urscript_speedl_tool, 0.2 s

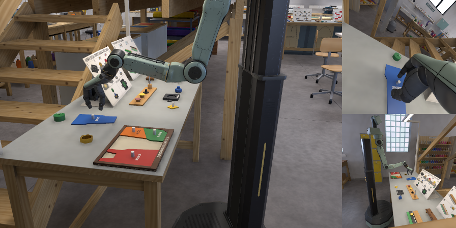R -355 495 1366, 0 100 -1, -91 0 41, 24, tips 19 26 148, 20 86 150, 8 52 89, -13 48 79. Base. Camera 585, 0 36 93, 100 0 0

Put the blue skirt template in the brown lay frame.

speedl(in_tool([-0.093, 0.146, 0.017, 0.02, -0.02, 0.36]), a=5)
rq_move(201)
set_thumb([0.000, 0.000, 0.000])
set_index([0.000, 0.000, 0.000])
set_middle([0.000, 0.000, 0.000])
set_ring([0.000, 0.000, 0.000])
set_base([0.000, 0.000, 0.00])
